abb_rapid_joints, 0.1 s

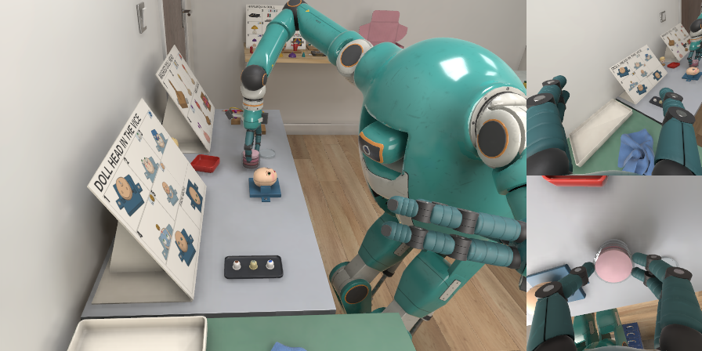R joints 61 109 -58 135 -94 62 -11, 333 -369 800, 1 0 -100, -49 -87 0, 52, tips 0 -36 145, 12 33 147, -12 32 146. L joints 26 51 60 108 -61 86 -147, 412 412 1118, 62 -79 -7, -73 -54 -41, 126, tips 0 75 145, 12 -74 147, -12 -74 147. Torso joints 401. Base. Camera 676 667 1346, -30 -81 -50, -94 33 3
T_ROB_R: MoveAbsJ [60.6,108.6,-57.9,134.9,-94.0,62.2,-11.5], vmax, fine, tool0;
T_ROB_R: g_MoveTo 51.7;
T_ROB_R: Set_thumb [0.0,-36.4,145.2];
T_ROB_R: Set_index [11.5,32.8,146.7];
T_ROB_R: Set_middle [-11.5,32.1,145.9];
T_ROB_L: MoveAbsJ [26.1,50.9,60.3,108.3,-60.9,86.3,-147.0], vmax, fine, tool0;
T_ROB_L: g_MoveTo 126.1;
T_ROB_L: Set_thumb [0.0,75.2,145.4];
T_ROB_L: Set_index [11.5,-74.1,146.5];
T_ROB_L: Set_middle [-11.5,-74.1,146.5];
Set_torso [401.2];
Set_base [0.0,0.0,0.0];

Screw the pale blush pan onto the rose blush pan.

T_ROB_R: MoveAbsJ [59.3,108.5,-57.0,134.7,-93.8,61.7,17.7], vmax, fine, tool0;
T_ROB_R: g_MoveTo 37.0;
T_ROB_R: Set_thumb [0.0,-24.9,143.4];
T_ROB_R: Set_index [11.5,24.9,145.7];
T_ROB_R: Set_middle [-11.5,23.5,144.4];
T_ROB_L: MoveAbsJ [26.1,51.0,60.3,108.4,-60.9,86.3,-146.9], vmax, fine, tool0;
